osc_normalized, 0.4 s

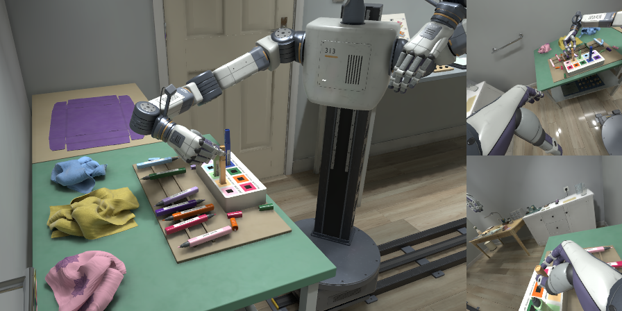R 604 -218 959, -62 61 -49, 69 72 1, 3, tips 15 33 124, 16 60 126, 6 44 68, -10 42 61, -21 40 55. L 411 212 1163, -19 -9 -98, -87 47 12, 96, tips 15 12 123, 21 -106 124, 4 -106 125, -13 -107 122, -28 -104 102. Base. Camera 1511 245 1456, -81 -38 -45, -42 91 0

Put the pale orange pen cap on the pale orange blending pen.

[0.000, 0.000, 0.000, 0.000, 0.000, 0.000, 0.74, -0.007, -0.075, 0.009, -0.013, 0.073, 0.008, 0.001, 0.000, 0.014, 0.001, -0.001, 0.007, -0.005, 0.001, 0.006, 0.000, 0.000, 0.000, 0.000, 0.000, 0.000, -1.00, 0.000, 0.000, 0.000, 0.000, 0.000, 0.000, 0.000, 0.000, 0.000, 0.000, 0.000, 0.000, 0.000, 0.000, 0.000, 0.000, 0.000, 0.000]
